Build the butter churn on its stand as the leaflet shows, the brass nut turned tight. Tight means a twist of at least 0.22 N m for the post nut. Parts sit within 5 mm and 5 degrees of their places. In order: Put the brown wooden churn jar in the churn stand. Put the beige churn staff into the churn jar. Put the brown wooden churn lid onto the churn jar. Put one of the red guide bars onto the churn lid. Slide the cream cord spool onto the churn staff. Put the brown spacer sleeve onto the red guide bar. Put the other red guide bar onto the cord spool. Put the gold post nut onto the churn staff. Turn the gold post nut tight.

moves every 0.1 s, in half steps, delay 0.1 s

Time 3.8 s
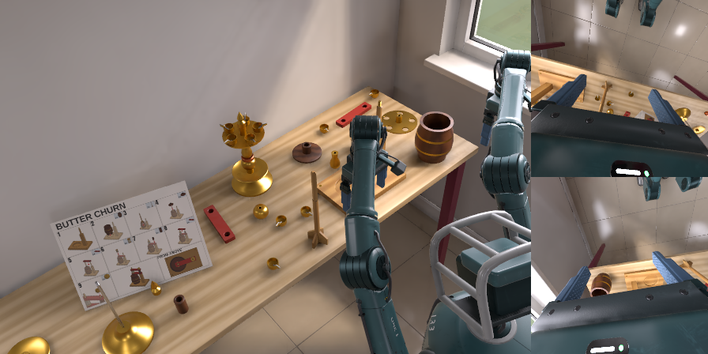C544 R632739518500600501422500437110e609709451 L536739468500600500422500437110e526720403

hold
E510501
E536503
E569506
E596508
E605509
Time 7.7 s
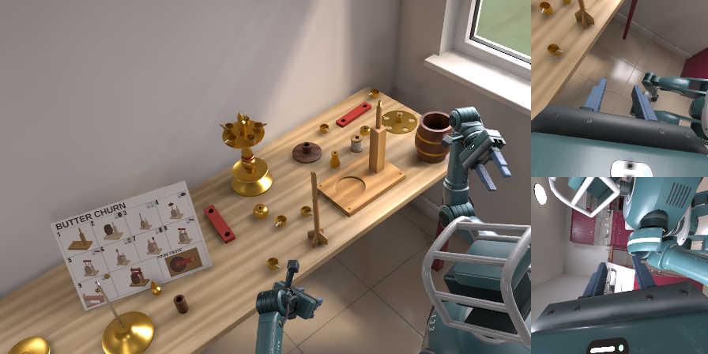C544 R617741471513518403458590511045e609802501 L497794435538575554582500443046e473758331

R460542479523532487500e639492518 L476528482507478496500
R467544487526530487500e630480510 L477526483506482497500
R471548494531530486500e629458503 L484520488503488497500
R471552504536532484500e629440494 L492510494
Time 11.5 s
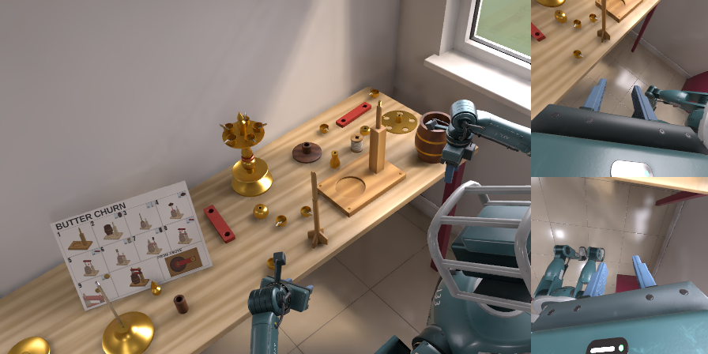C544 R605772514500600500555500583045e670750497 L491772431531571563590500456046e475743321

hold
hold
hold
hold
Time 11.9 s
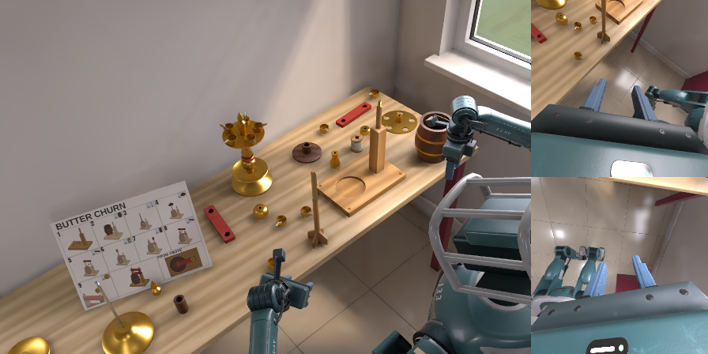C544 R605770514500600500555500583045e671745496 L491770431531571563590500456046e475738321

hold
hold
B501498501
B503495501
B506490503
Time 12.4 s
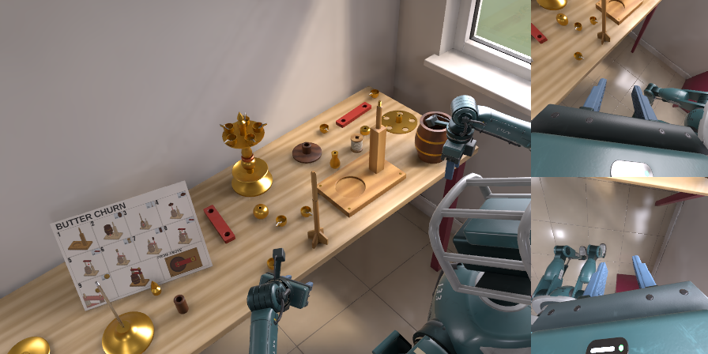C544 R604769514500600500555500583045e671745497 L491770431531571564590500457046e475738321

B509486504
B512482505
B515478506
B517474507
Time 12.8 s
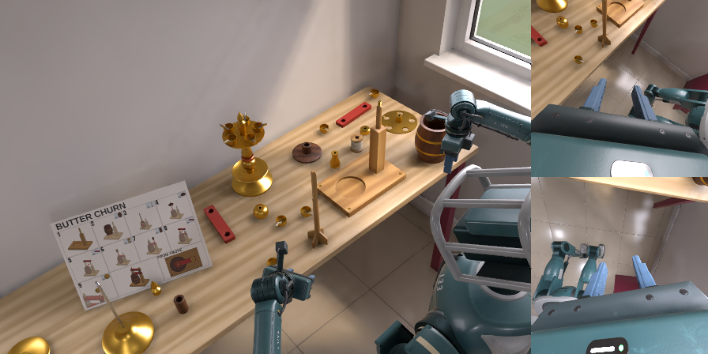C544 R605769521500600500554500584045e671745503 L493770437530571564591500458046e478738326

B519471508
B520469509
B522466510
B523464510
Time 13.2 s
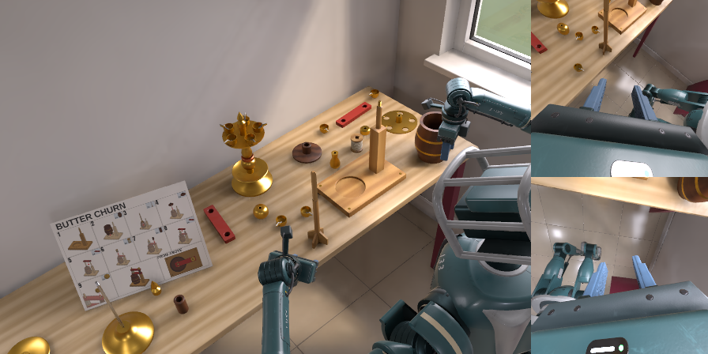C544 R606769536500600500552500585045e673745518 L496770448529571565592500460046e483738336

B525462511
B526461511
B526461511
B526461511
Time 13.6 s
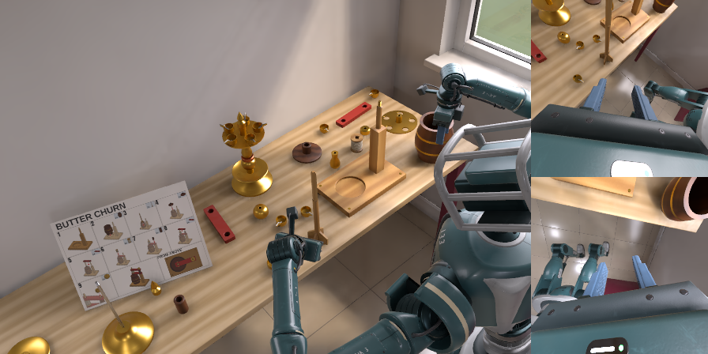C544 R607769554500600500550500587045e674745538 L500770463527571565593500463046e490738351

B526461512
B525461511
B524462511
B524464510
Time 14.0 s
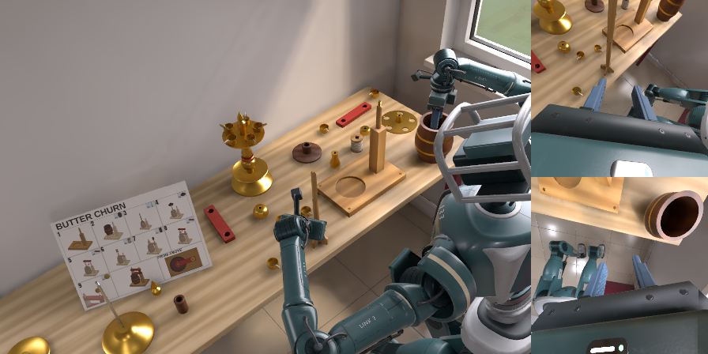C544 R607769573500600500547500588045e674745560 L503770479524571566594500466046e497738366

B523466510
B521469509
B518471508
B516475507
